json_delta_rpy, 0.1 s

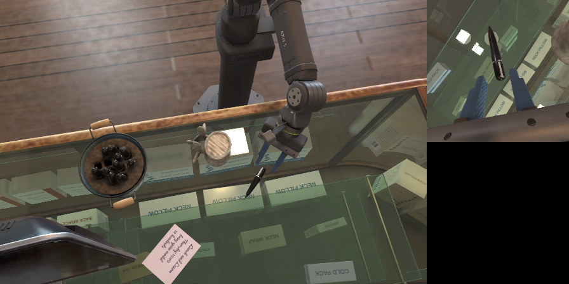R 96 648 46, 38 40 -84, 73 -69 0, 36. Camera 305 911 961, -8 -36 -93, -98 18 2

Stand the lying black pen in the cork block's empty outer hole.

{"arm": {"position": {"x": 0.7, "y": 0.5, "z": -3.9}}}
